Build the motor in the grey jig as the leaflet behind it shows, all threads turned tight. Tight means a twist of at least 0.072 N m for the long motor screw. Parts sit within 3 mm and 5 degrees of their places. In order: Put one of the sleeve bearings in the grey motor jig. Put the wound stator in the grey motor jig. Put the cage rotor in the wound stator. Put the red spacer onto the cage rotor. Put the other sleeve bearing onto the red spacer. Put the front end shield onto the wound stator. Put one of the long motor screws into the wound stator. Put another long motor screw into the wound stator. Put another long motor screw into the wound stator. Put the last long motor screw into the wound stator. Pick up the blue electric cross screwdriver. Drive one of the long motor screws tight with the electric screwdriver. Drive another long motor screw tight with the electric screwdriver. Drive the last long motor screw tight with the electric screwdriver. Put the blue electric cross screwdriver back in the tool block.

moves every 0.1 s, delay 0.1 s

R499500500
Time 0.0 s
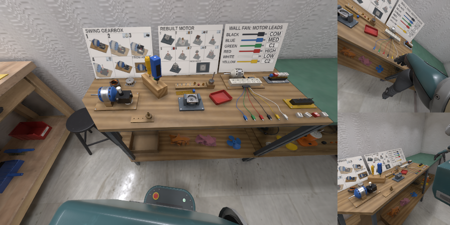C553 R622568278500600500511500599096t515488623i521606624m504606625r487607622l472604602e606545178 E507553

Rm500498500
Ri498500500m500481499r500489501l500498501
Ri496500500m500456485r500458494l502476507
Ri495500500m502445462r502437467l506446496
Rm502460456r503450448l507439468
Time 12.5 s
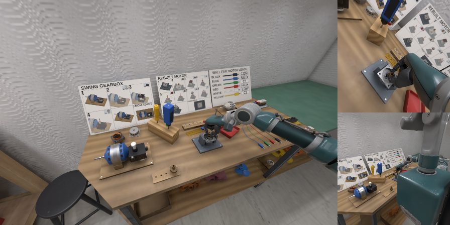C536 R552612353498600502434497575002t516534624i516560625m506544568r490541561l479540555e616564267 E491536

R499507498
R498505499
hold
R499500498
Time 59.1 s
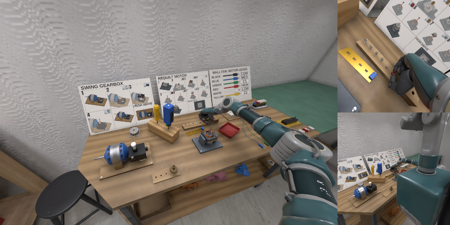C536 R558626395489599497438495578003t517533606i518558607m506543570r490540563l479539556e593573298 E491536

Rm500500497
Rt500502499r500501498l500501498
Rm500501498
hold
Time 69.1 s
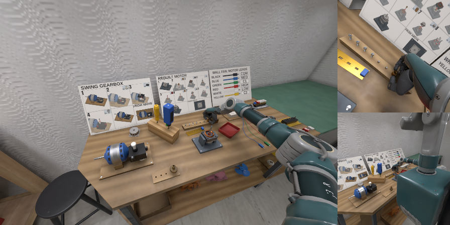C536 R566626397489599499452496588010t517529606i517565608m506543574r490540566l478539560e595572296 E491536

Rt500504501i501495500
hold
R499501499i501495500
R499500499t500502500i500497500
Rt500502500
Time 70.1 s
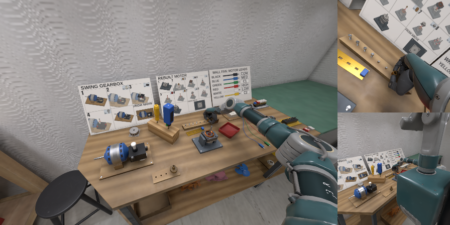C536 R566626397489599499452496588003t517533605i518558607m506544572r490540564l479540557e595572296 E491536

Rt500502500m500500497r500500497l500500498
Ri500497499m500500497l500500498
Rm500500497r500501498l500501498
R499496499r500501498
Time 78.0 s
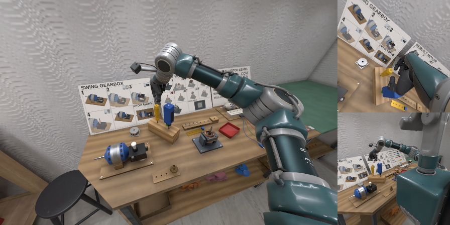C536 R478566368495600499464499593010t518529606i517565608m506543574r490541566l478539559e563542315 E491536

R448516508501501498500
R452525507e456505508
R457534506501501499500
R465541505
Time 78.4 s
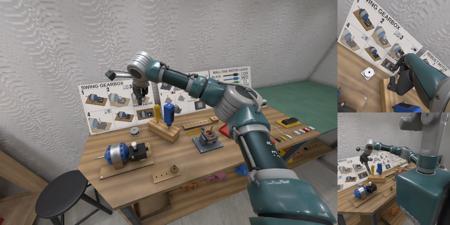C536 R458576372498600500465500594010t518529606i517565608m506543574r490541566l478539559e544544319 E491536

R472547504500501500500
R480551503500501499500
R485552502501501499500e486523501
R490549500501501499500
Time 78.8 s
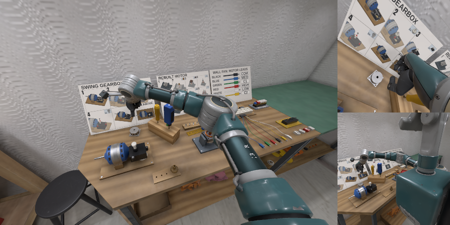C536 R448597373499600499466500594010t518529606i517565608m506543574r490541566l478539559e535554320 E491536

R495543499
R497535499501501500500
R498527499
R498516499
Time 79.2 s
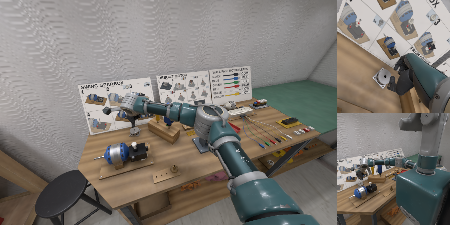C536 R446613374500600500467500595010t518529606i517565608m506543574r490541566l478539559e533562320 E491536

R500507499
hold
hold
hold
Rt500500502i500501502m500500501
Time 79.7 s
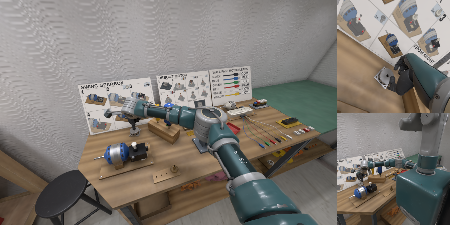C536 R447615374500600500467500595010t518529606i517565608m506543574r490541566l478539559e533563320 E491536

Rt500494508i499509510m499501510
Rt500479517i501523517m498515535
Rt499467515i504534513m499537547
Rt500470508i504527505m499558537
Rt499481501i505513500m502546516
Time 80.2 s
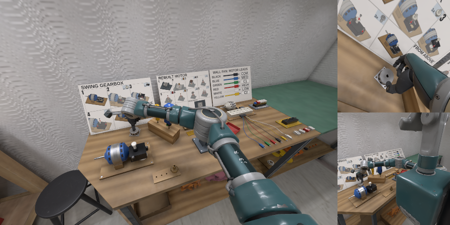C536 R447615374500600500467500595064t517502624i519596626m504567618r490541566l478539559e533563320 E491536

Rt498491499i504506499m502528502
Rt498496499
Rt499498499
hold
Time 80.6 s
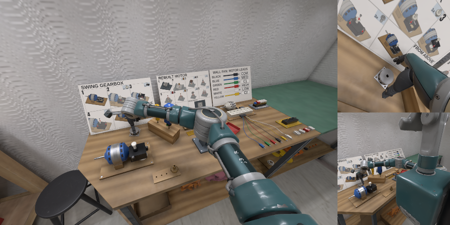C536 R447615374500600500467500595096t516489623i524604625m506606625r490541566l478539559e533563320 E491536

R498503498t499509501i500495501m500495500
R497509498t499515502i500489501m500489500
R497514498t500511501i500490500m500488500
R498515498500500499500m500489500
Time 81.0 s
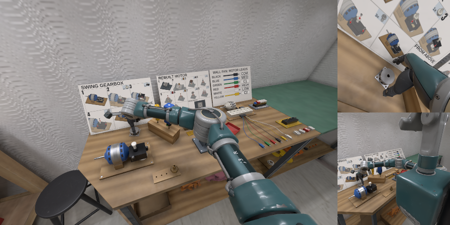C536 R446617374500600500467500595082t515499625i524595627m506598625r490541566l478539559e532565320 E491536

R499513498t500504500i500500499m500495500e497503499
R499511498t500501500m500500499
R499507499t500506500i500498500m500499500r500500499
Rt500501500i500498500m500498500r500499500
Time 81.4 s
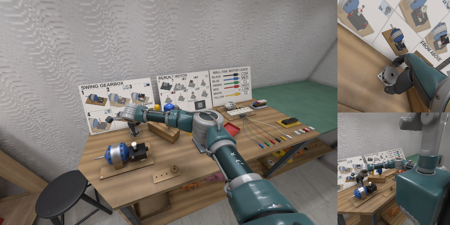C536 R446623373500600500467500595074t515503625i524593626m506592625r490541566l478539559e531567320 E491536

R500500499t500502500i500499500m500498500
Rt500499500i500498500m500499500r500500501
Rt500499500
Rt500505500i500495500m500495500
Rt500511500i500491500m500489500
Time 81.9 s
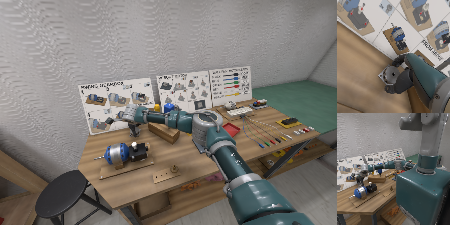C536 R446624373500600500467500595068t515506625i523588626m506589625r490540566l478539559e531567320 E491536

Rt500511500i500489500m500488500
Rt500510500i500489500m500490500
Rt500502500i500499500m500499500r500500499
Rt500507499i500500499m500498499r500500497l501500498
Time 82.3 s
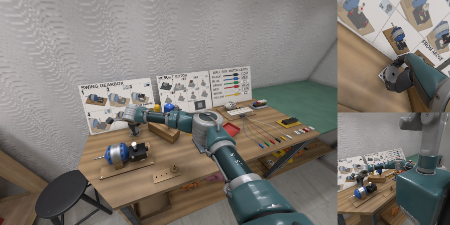C536 R446624373500600500467500595051t515513625i524579626m506579626r490540566l478539559e531567320 E491536

Rt501513498i500498499m500496498
Rt500511499r500500497l501501497
Rt500512499i499493500m500491499r500500497
Rr500500497l500500498
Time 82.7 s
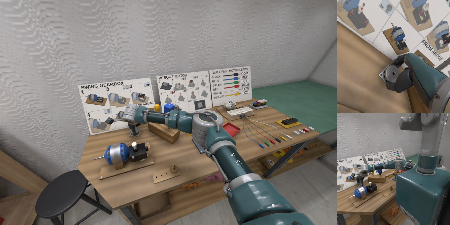C536 R446624373500600500467500595049t515515625i524580625m506580625r490540562l479540556e531567319 E491536

Rt500513498r500500497l500500498
Rr500500497l500500498
hold
R499496499r500501497l500501498
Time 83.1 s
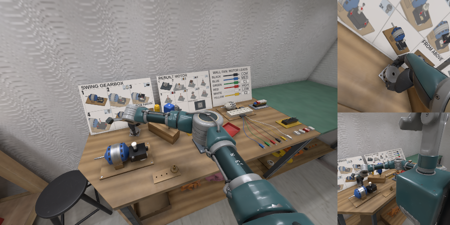C536 R446624373500600500467500595049t515515625i523579625m506579626r490540559l479540554e531567320 E491536

R499489499
R500480498
R501473498500499500500r500501499l500501498
R501466499
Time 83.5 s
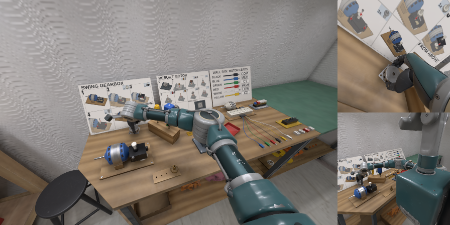C536 R446616373500600500467500594049t515515624i523579625m506579626r490541557l478541552e532564320 E491536

R501459499500498500500
R504453498500498500500r499501499
R506449497500497500500e506474500
R509447497500497500500e508471499
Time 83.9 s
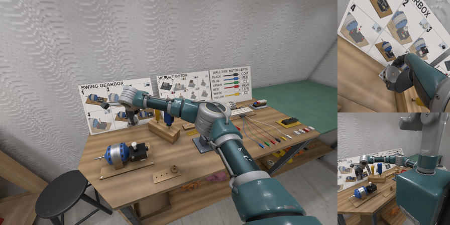C536 R448597373500600500464500593049t515515624i523579625m506579626r490542556l478542551e535554320 E491536

R512447496500497500500e510473498
R517449496499498500500e514478497
R522451494499498500500e516479497
R528454493500497500500e523480496
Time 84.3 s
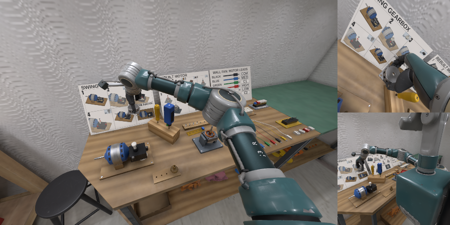C536 R455575371500600500461500592049t515515624i523579625m506579626r490542556l478542551e541544319 E491536

R533459492500497500500
R539467491500497500500
R545474490500497500500
R549483490499497499500
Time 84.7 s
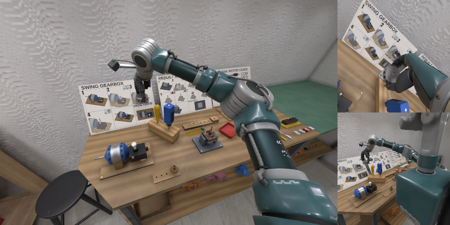C536 R472561368500600501457499590049t515515624i523579625m506579626r490542556l478542551e556539316 E491536

R550491490e543502488
R551498489500498500500e546505485
R551503488500497500500e547509482
R552506489500497500500
